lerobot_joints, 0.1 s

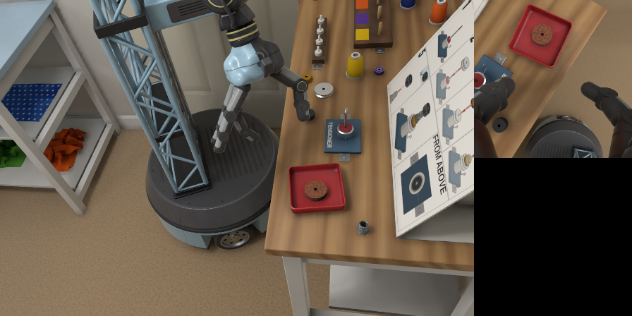R joints 77 20 -2 133 -55 -1 150, 180 -579 122, 10 -46 -89, -99 -13 -4, 88, tips 0 -63 176, 30 124 157, 0 48 177, -30 121 161. Torso joints 524. Camera 74 -1185 767, 1 65 -76, 96 -22 -17
{"j1.pos": 76.6, "j2.pos": 20.1, "j3.pos": -1.9, "j4.pos": 132.6, "j5.pos": -54.7, "j6.pos": -0.8, "j7.pos": 149.6, "grip.pos": 57, "thumb_x.pos": 0.0, "thumb_y.pos": -62.5, "thumb_z.pos": 175.7, "index_x.pos": 30.3, "index_y.pos": 124.2, "index_z.pos": 156.9, "middle_x.pos": 0.0, "middle_y.pos": 48.3, "middle_z.pos": 177.4, "ring_x.pos": -30.3, "ring_y.pos": 120.7, "ring_z.pos": 160.6, "t1.pos": 523.5}

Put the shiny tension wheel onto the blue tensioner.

{"j1.pos": 85.3, "j2.pos": 17.2, "j3.pos": 11.2, "j4.pos": 135.5, "j5.pos": -45.2, "j6.pos": 5.9, "j7.pos": 146.2, "grip.pos": 46, "thumb_x.pos": 0.0, "thumb_y.pos": -53.5, "thumb_z.pos": 175.8, "index_x.pos": 30.3, "index_y.pos": 124.5, "index_z.pos": 156.7, "middle_x.pos": 0.0, "middle_y.pos": 37.6, "middle_z.pos": 164.0, "ring_x.pos": -30.3, "ring_y.pos": 124.7, "ring_z.pos": 156.9, "t1.pos": 523.3}
